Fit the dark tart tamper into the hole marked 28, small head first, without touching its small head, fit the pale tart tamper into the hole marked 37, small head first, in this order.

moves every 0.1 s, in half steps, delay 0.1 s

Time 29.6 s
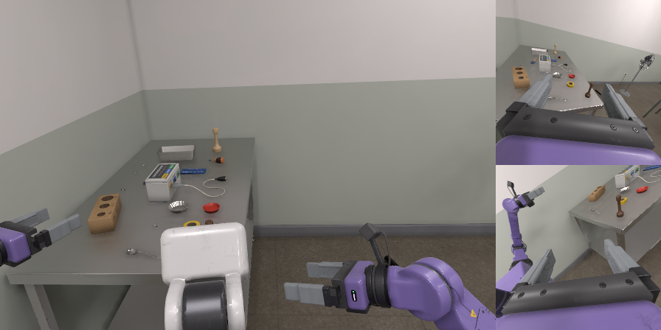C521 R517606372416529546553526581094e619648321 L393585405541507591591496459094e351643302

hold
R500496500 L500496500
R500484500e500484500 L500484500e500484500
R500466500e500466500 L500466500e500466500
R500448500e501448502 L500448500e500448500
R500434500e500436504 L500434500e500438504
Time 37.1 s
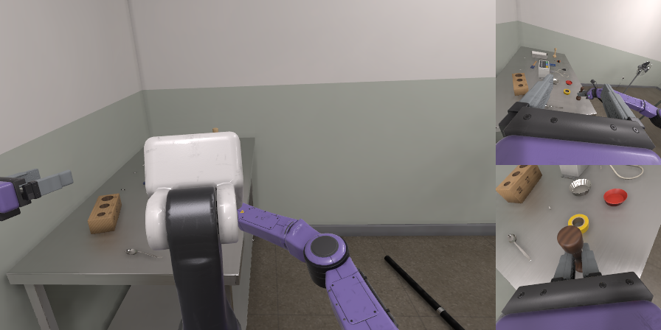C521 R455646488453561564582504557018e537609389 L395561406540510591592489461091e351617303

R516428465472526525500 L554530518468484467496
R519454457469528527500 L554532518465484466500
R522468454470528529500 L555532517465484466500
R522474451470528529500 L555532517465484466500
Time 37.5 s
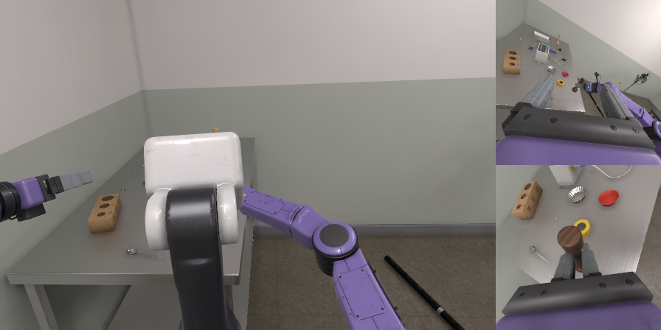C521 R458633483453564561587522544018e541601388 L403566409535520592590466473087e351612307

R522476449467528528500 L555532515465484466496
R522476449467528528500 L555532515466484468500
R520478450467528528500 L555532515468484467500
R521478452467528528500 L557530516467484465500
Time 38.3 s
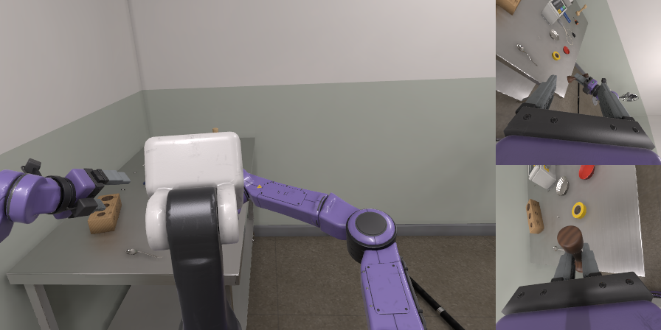C521 R464625467450569553582558502018e557593385 L421576414530542585571431509079e354599318

R520476450469528527500 L556530514465484466496
R521476452467530528500 L556532514466484468500
R521474452467530528500 L556532514468484467500
R520476450467528528500 L558530514468484467500
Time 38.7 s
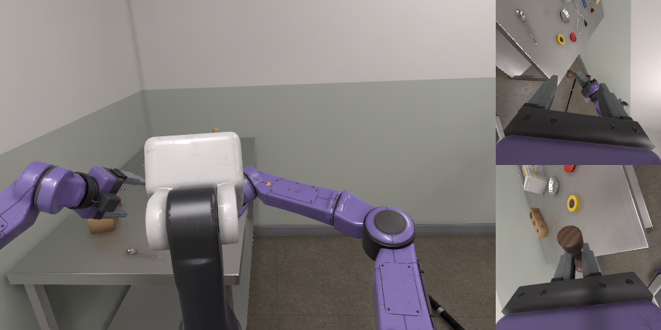C521 R468621459448570549570568478018e564590383 L430581417532552579555422529075e358593325

R520476450469528527500 L558530514467484465496
R521474452470528529500 L558530514465484466500
R521474452470528529500 L558528514465484466500
R521474452469528527500 L560528513465484466500
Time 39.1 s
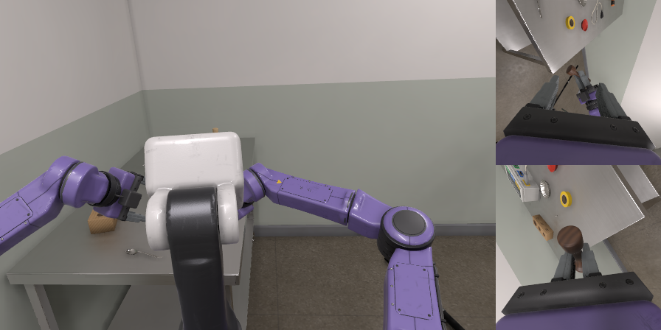C521 R471617451445570546553572455018e571589380 L439586419536560572537421549071e361589331

R520476450469528527500 L560528513467484465496
R518474451467528528500 L560528513467484465500
R519474453467528528500 L558528514467484465500
R520474454469528527500 L556526514468484467500e524504544
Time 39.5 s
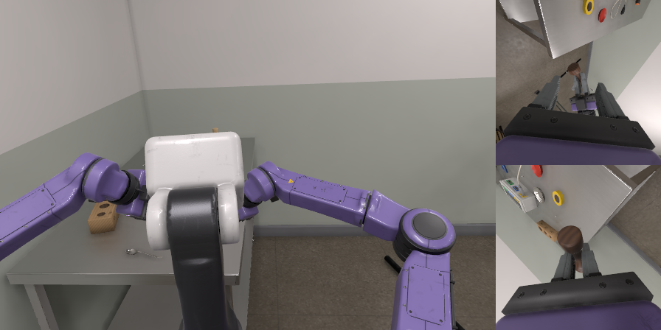C521 R474613443441568543533569436018e577589376 L449591421542566563516427566067e366586338

R518478455470526526500 L554524514469486469497
R515480463477520521500 L546520511474488475500
R511484472481516516500 L535516507481492480500
R507490483 L520508504489494487500
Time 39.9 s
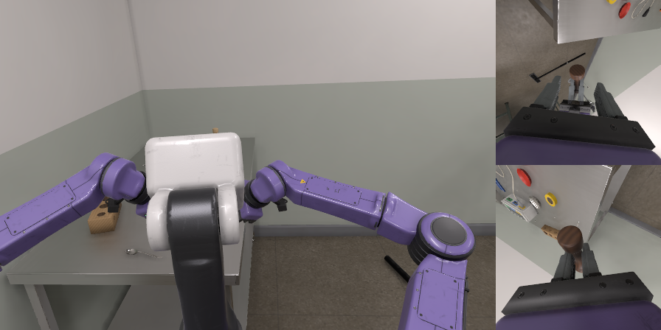C521 R477609436437566541513561422018e583589373 L458595424548568555498438579064e370587344

hold
hold
L502500499
hold
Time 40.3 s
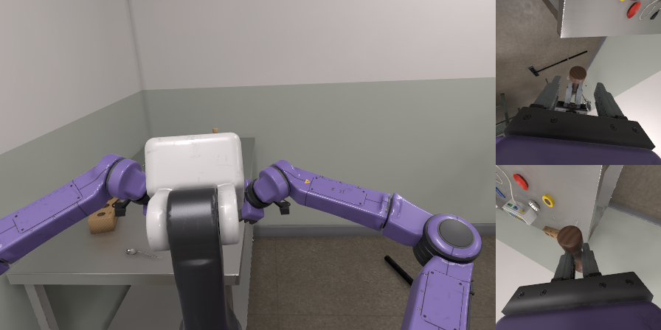C521 R478608434436566540507557418018e585589372 L460596424551568553493442582064e371587346

hold
L500500500
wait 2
B500500497
B500500489
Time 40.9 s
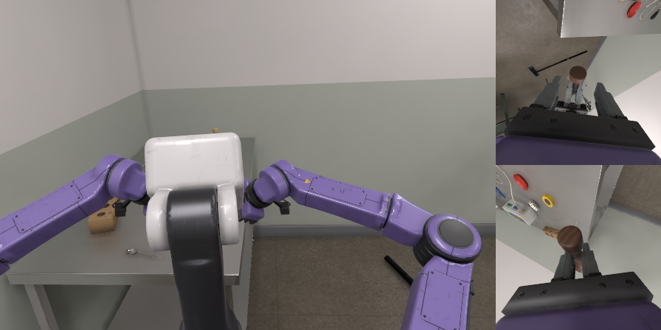C521 R478608434436566541507557418018e585589372 L460596424551568552493442581064e371587346

B500500476
B500500463
R504500500 L504500500 B500500451
L504500500 B500500441
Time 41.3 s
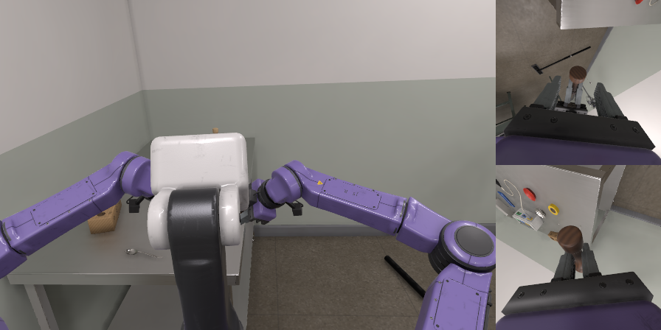C521 R489608434440566545501557418018e589589366 L470596426555568548499442582064e374587353

R504500500 L504500500 B500500433
L504500498500502500500 B500500427
B500500423
R502498499501502502500 B500500421
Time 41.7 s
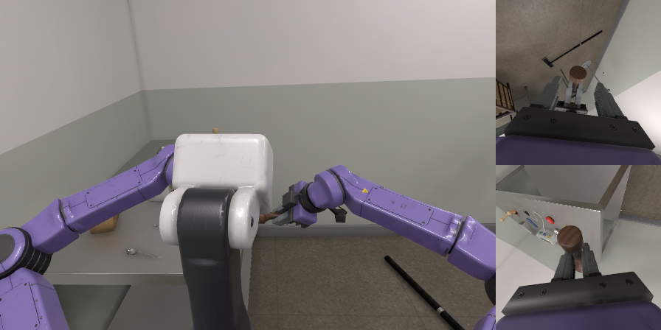C521 R517608431450566556485557420018e601590345 L497596426563568536516442580064e387587373

R501498497 B500500421
B500500423
R499500498500500500500 B500500428
B500500435
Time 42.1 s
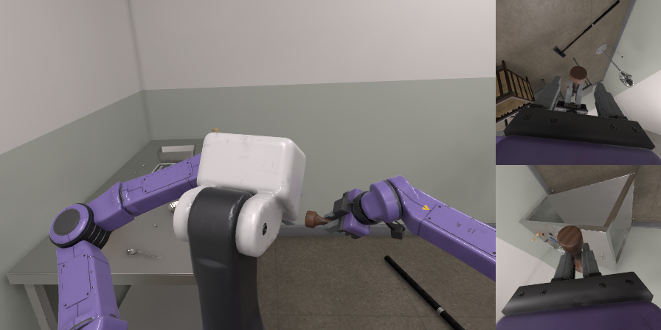C521 R547608420464565567466558426018e610590317 L527596420570568521534442574064e407587394

B500500443
B500500453
R498498501 B500500465
R496498502 L496500502 B500500477
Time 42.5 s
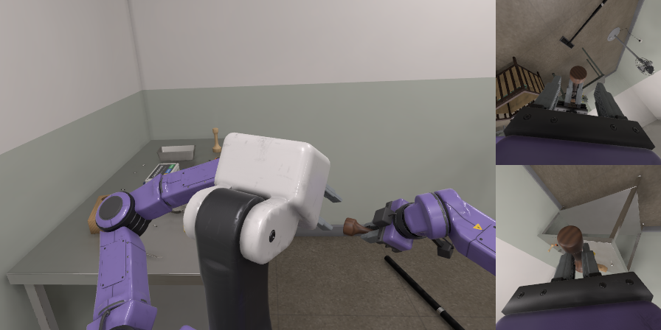C521 R566608409475565572455557432018e611590296 L546596412572568509546442568064e425587406

hold
R495500503 L495500503500498500500 B503500498
B508500501
B515500501
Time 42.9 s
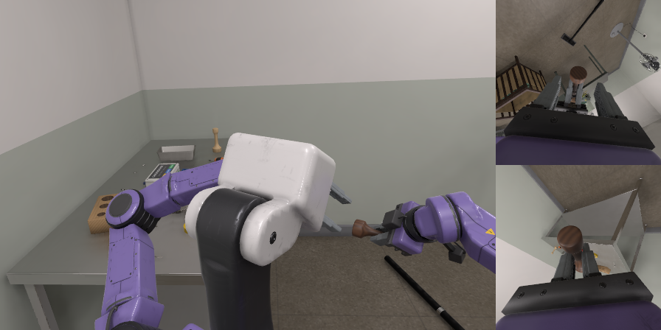C521 R569608408477565572453558433018e611590291 L549596411573568508547442567064e430587409

R504502503 B521500501
B527500500
B533500500
L501500502 B539500500
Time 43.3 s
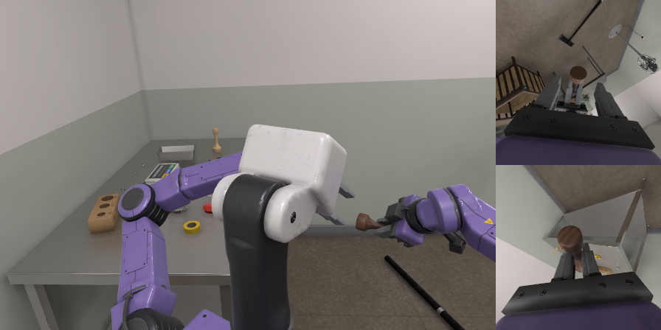C521 R575608417477565572453558433018e618590301 L555596421573568508547442567064e437587418

B545500501
B550500501
B555500501
B559500500
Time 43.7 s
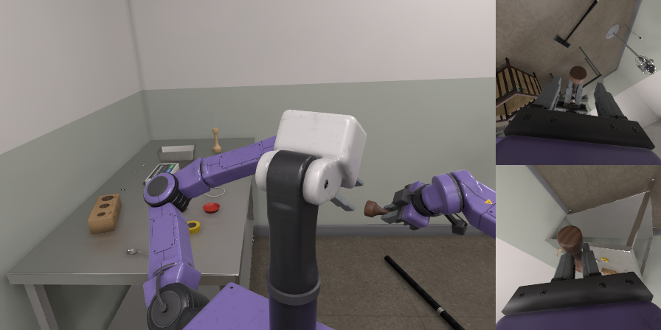C521 R585608432477565572453558433018e627590313 L565596435573568508547442567064e445587430

B563500500
B566500501
B569500501
B572500501
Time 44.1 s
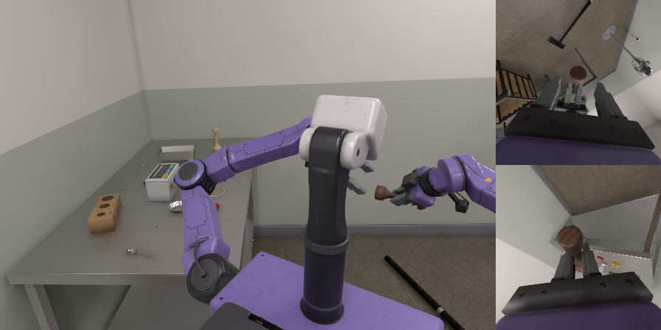C521 R600608454477565572453557433018e641590335 L580596457573568508547442567064e460587452

B574500500
B575500501
B576500501
B576500501
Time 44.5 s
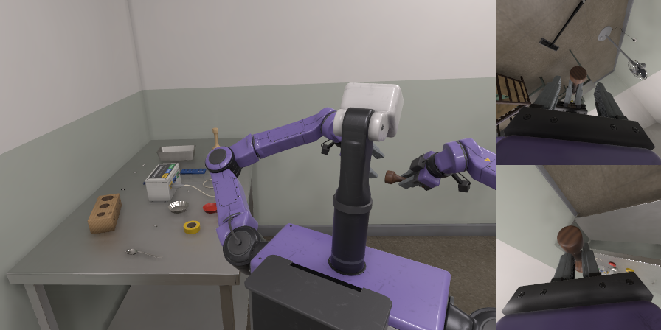C521 R618608480477565572453557433018e659590361 L598596483573568508546442567064e477587477

B576500500
B575500501
B574500501
B571500501
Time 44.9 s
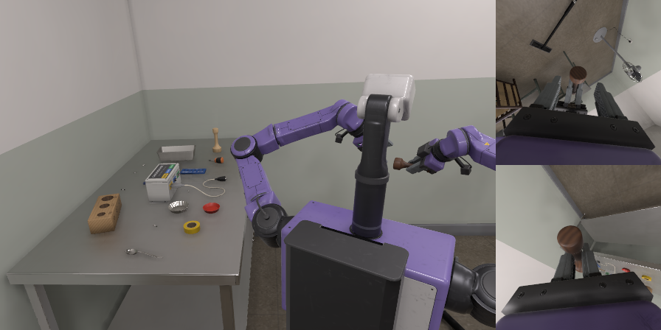C521 R636608506476565572453557433018e677590387 L616596510572568508546442567064e495587503

B569500500
B566500501
B562500501
B558500501
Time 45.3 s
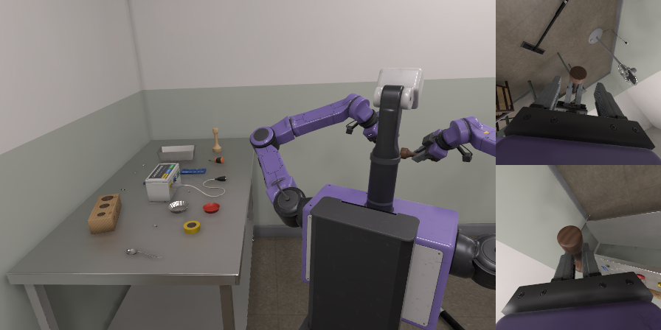C521 R652608530476565572453557433018e694590412 L632596534572568509546443568064e511587527

B553500500
B549500500
B543500500
B538500500
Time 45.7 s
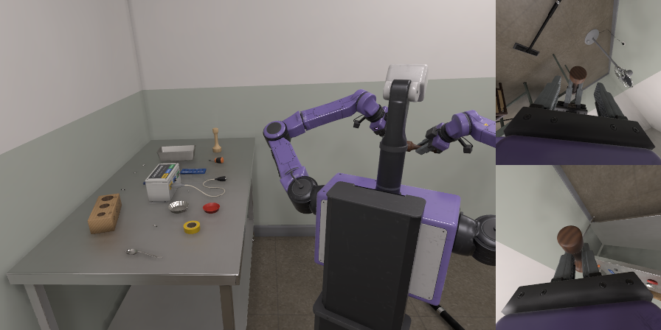C521 R664608548476565572454557433018e706590431 L644596552572568509546443568064e524587546

B532500500
B526500501
B520500501
B514500500
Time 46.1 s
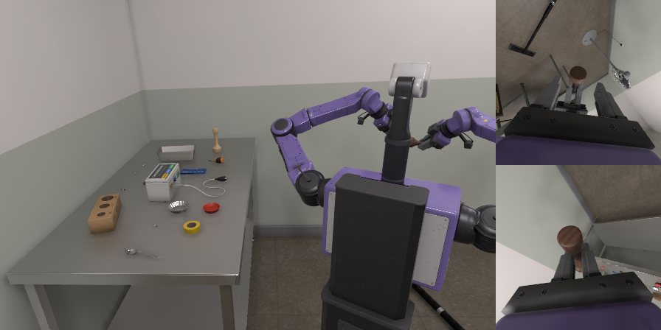C521 R671608559476565572454557432018e714590442 L651596562572568509546443568064e532587557

hold
hold
hold
hold
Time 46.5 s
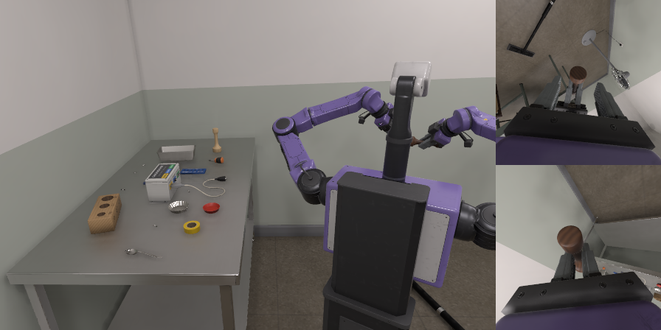C521 R672608561476565572454557432018e716590445 L652596564572568509546443568064e534587560

hold
hold
B501500502
B504500507
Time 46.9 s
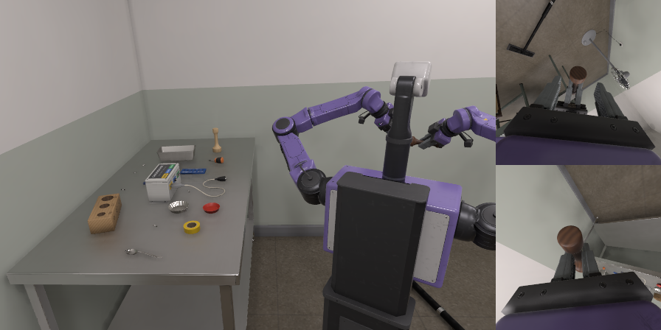C521 R673608561476565572454557432018e716590445 L652596564572568509546443568064e534587560

B508500514
B512500521
R500502504 L500502504 B515500527
B519501534
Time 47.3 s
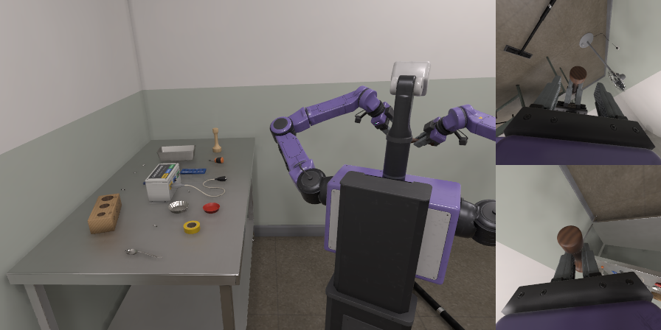C521 R669608567473565571457557431018e718590452 L649596570572568512543442569064e531587561

B523501541
R496500502 B526501546
B529501551
L498500501 B533502558
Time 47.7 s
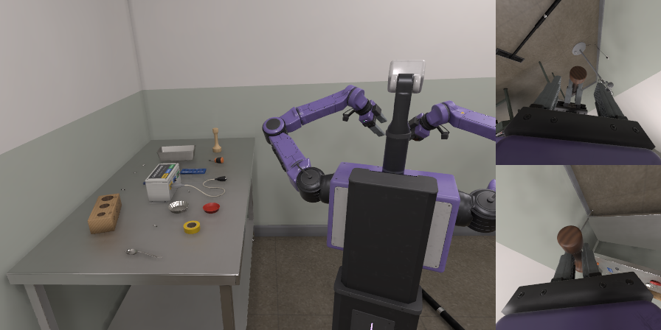C521 R657608587463565566467557425018e722589482 L637596587570568522533442575064e521587561

B536502563
L496500502 B538502567
B540503571
L498500501 B543503576
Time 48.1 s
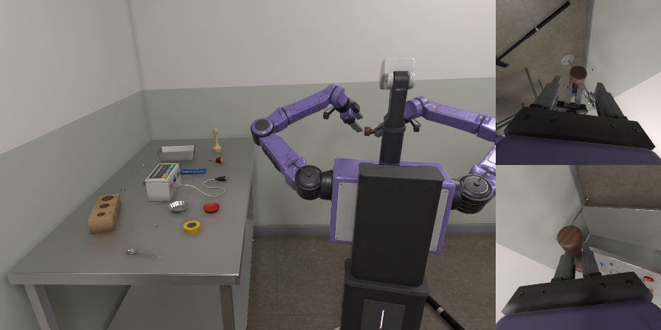C521 R640608608453565559480557421018e722589510 L620596604565568533520442579064e512587560

B545503578
R496500502 B546504580
B547504584
B549504584
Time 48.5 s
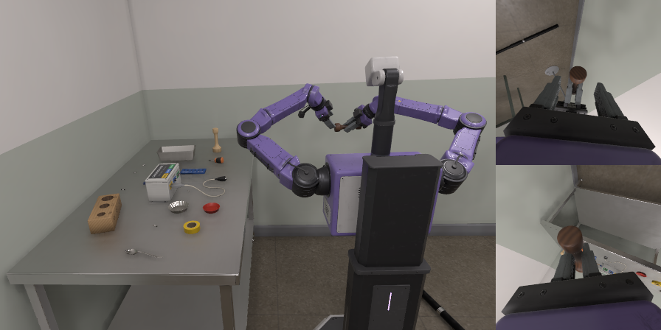C521 R610608632440565546499557418018e713589555 L591596623555568548501442582064e497587555

B550504585
B550504587
B549504587
B549504586
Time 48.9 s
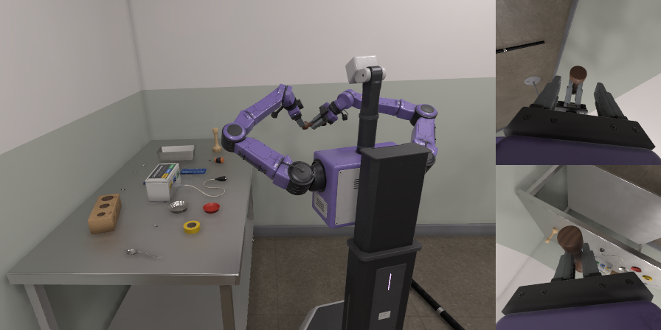C521 R567608651429565528522557421018e684589611 L552596637540568561478443579064e479587543

B549504586
B549504584
B547504582
L499500498 B545504580
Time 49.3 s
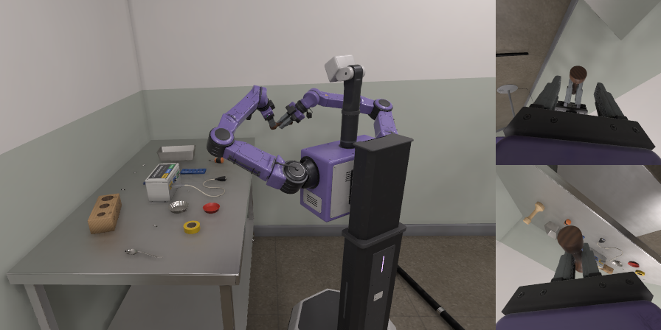C521 R532608656425565512539557428018e659589639 L520596640525568568461442572064e470587534

B544504576
B542504572
B539503568
B537503563
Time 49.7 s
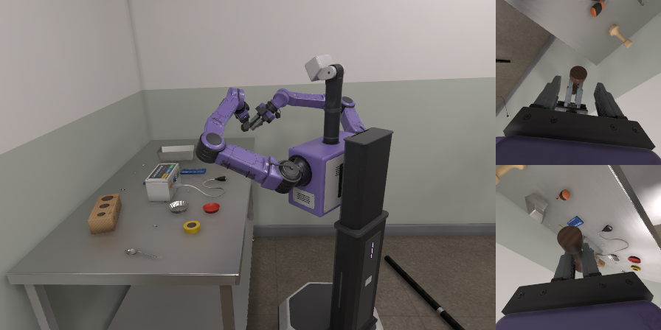C521 R495608654425565494554557439018e622589666 L487596635509568572446443561064e463587520

B534503558
R502498499 L502498499 B531503554
R502498499 B528502547
B525502540
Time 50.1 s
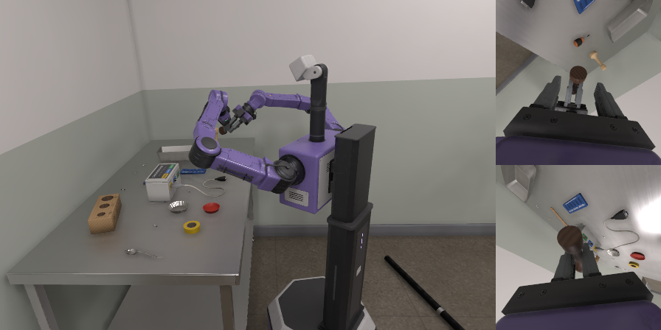C521 R468608646427565481564557449018e589589681 L463596626496568573436443551064e459587509

B521502535
L504498503 B517502529
R504498500 B514501522
B510501516
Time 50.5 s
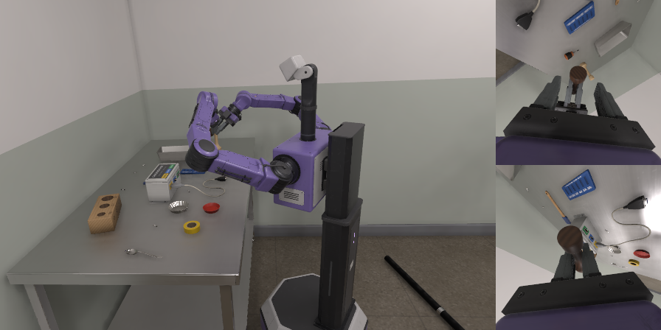C521 R451608639429565474569557456018e565589688 L449596619489568572431443544064e457587501

L504500503 B506501511
R504500503
R503498501
hold
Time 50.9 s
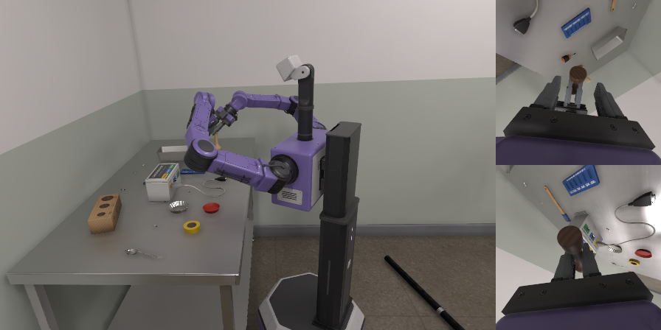C521 R449608639429565473570557457018e562589689 L447596619488568572430443543064e457587500

hold
hold
hold
hold
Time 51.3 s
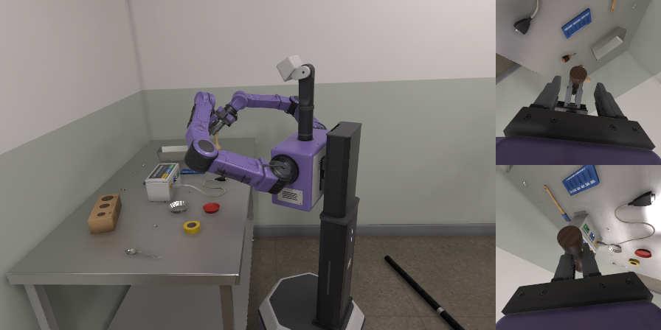C521 R449608638430565472570557457018e562590689 L447596618487568572430442542064e457587500

hold
hold
L499502503 B500500500
L497516517
L495532536502502499500
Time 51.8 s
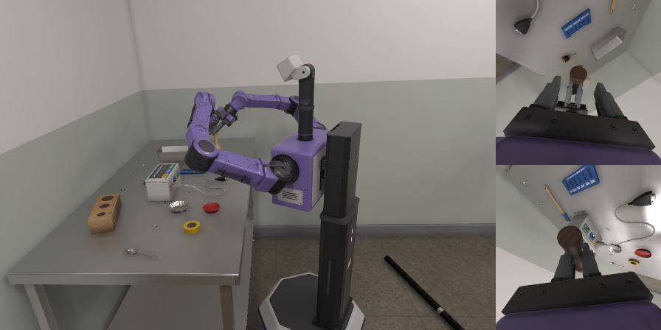C521 R449608638430565472570557457018e562590689 L447596618487568572430442542064e457587500

L492550555
L490560565
L490556561
L493544548
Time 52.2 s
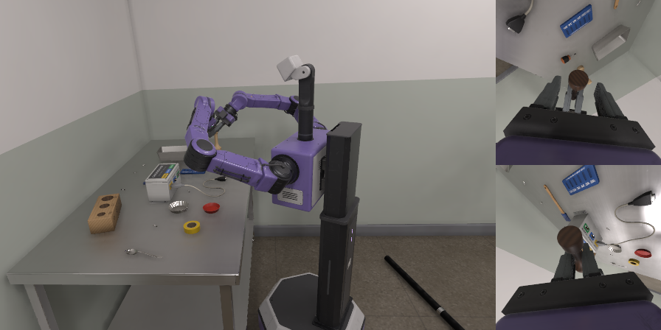C521 R449608638430565472570557457018e562589689 L446602625488568572430443543064e455588505

L496526529
L498512514
hold
L500500500500500500460
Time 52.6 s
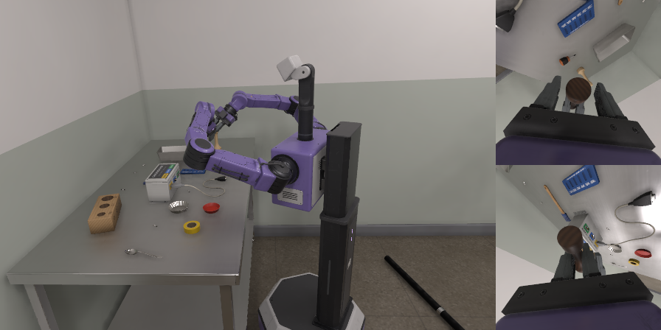C521 R449608638430565472570557457018e562590689 L445608632488568572430443543064e454589510

L500500500500500500460
L500500500500500500460
L500498500500500500490
L500498500500500500490
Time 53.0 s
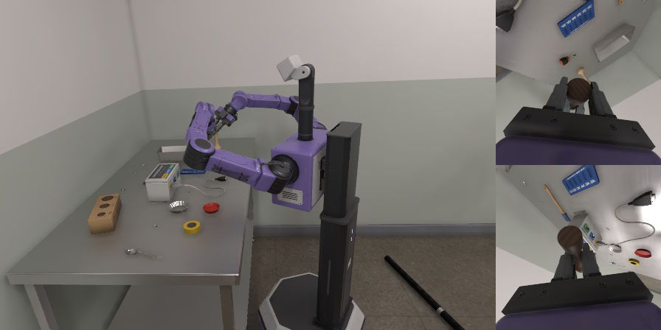C521 R449608638430565472570557457018e562590689 L445608632488568572430443543041e454589510

L500498500500500500490
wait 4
R500500500500500500527
hold
hold
L502500499
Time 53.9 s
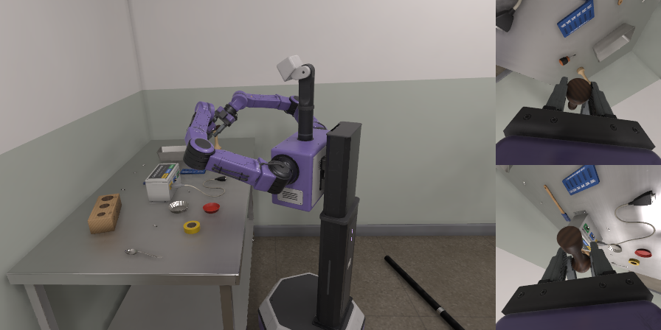C521 R449608638429565472570557457045e562590689 L444608632488568572430443543041e454589510

R504496500
R511490504
R524478508
R539464516
R555450520 L496500491499502503500
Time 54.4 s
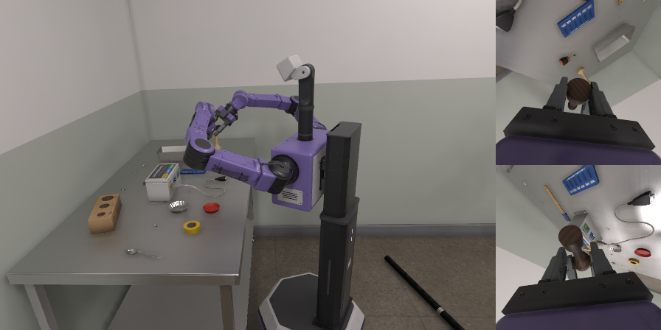C521 R451606639429565472570557457045e565589689 L445608632488568572430443543041e454589510

R566438525 L488502475493504508500
R559448529504498498500 L476506452487506513500
R541474533512494496500 L464508428479508521500
R519502542522492496500 L455510413475510526500
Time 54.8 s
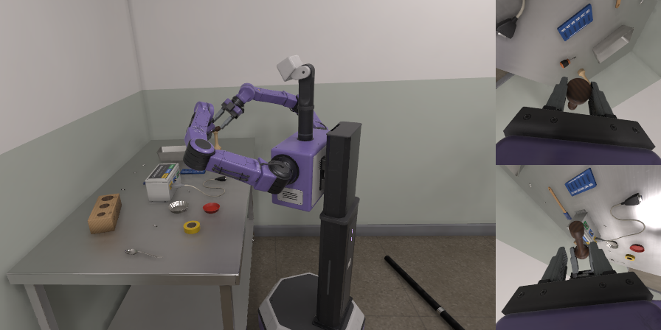C521 R460598643429565472570558457045e571588690 L443609629487570571433441546041e454589508

R505524555534488492500 L447512403470510530500
R499534565540486491500 L446512400469512531500
R500538572545484491500 L447512397470512533500
R502540575547484492503 L446510395470512533500
